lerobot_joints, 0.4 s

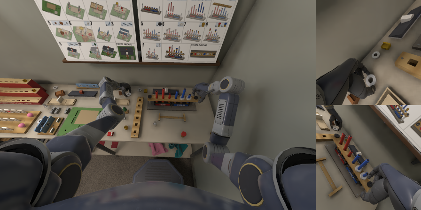R joints 18 26 -7 101 23 -95 -26, 514 -225 182, 0 0 -100, 91 41 0, 28, tips 15 17 125, 15 76 125, 6 44 74, -10 40 66, -22 39 59. L joints 5 54 44 27 1 -57 -60, 672 271 15, -4 -9 -99, -92 38 0, 21, tips 15 -21 124, 15 -69 125, 7 -44 74, -10 -40 66, -21 -39 59. Torso joints 651. Base. Camera 105 2 700, 56 2 -83, 3 -100 0
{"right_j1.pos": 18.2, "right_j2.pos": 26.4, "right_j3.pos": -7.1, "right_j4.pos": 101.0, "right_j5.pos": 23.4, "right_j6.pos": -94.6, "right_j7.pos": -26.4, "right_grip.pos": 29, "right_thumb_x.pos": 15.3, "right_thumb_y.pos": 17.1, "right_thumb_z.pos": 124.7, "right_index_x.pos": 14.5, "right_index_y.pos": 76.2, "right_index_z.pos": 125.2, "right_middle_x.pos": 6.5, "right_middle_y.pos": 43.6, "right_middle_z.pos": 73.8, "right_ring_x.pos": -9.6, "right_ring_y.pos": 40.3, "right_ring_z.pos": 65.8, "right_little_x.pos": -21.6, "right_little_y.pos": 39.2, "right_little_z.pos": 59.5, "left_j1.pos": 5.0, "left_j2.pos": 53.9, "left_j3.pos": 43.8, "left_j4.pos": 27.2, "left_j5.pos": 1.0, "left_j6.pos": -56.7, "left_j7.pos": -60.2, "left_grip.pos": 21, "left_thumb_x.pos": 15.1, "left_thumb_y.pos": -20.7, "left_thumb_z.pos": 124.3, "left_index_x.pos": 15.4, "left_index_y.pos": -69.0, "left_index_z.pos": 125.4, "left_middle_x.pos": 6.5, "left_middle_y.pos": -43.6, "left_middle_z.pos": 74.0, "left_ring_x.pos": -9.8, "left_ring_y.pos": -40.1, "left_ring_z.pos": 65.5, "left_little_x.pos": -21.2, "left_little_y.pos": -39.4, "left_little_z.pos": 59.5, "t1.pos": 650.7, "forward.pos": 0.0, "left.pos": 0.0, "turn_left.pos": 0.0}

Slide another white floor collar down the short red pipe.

{"right_j1.pos": 18.2, "right_j2.pos": 26.4, "right_j3.pos": -7.1, "right_j4.pos": 101.1, "right_j5.pos": 23.4, "right_j6.pos": -94.6, "right_j7.pos": -26.4, "right_grip.pos": 28, "right_thumb_x.pos": 15.4, "right_thumb_y.pos": 17.1, "right_thumb_z.pos": 124.8, "right_index_x.pos": 14.5, "right_index_y.pos": 75.6, "right_index_z.pos": 125.2, "right_middle_x.pos": 6.5, "right_middle_y.pos": 43.5, "right_middle_z.pos": 73.6, "right_ring_x.pos": -9.7, "right_ring_y.pos": 40.7, "right_ring_z.pos": 65.5, "right_little_x.pos": -21.2, "right_little_y.pos": 39.2, "right_little_z.pos": 58.8, "left_j1.pos": 3.8, "left_j2.pos": 53.4, "left_j3.pos": 43.7, "left_j4.pos": 30.4, "left_j5.pos": 1.0, "left_j6.pos": -58.9, "left_j7.pos": -59.3, "left_grip.pos": 4, "left_thumb_x.pos": 16.2, "left_thumb_y.pos": -33.5, "left_thumb_z.pos": 122.3, "left_index_x.pos": 16.2, "left_index_y.pos": -57.3, "left_index_z.pos": 123.1, "left_middle_x.pos": 6.6, "left_middle_y.pos": -43.7, "left_middle_z.pos": 68.5, "left_ring_x.pos": -9.7, "left_ring_y.pos": -40.4, "left_ring_z.pos": 60.4, "left_little_x.pos": -20.2, "left_little_y.pos": -39.5, "left_little_z.pos": 56.0, "t1.pos": 650.7, "forward.pos": 0.0, "left.pos": 0.0, "turn_left.pos": 0.0}
